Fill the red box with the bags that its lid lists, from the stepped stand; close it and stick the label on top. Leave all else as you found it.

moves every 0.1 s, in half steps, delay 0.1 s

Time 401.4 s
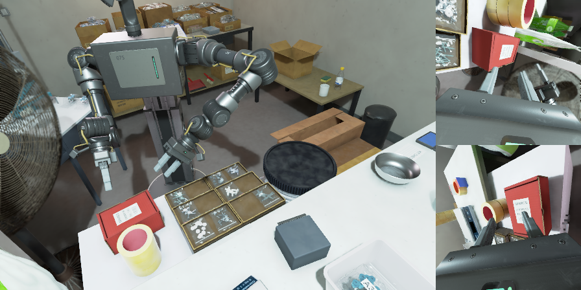C538 R392656391515577438457562566055e359664475 L434657407429555455454416471045e532588465

done
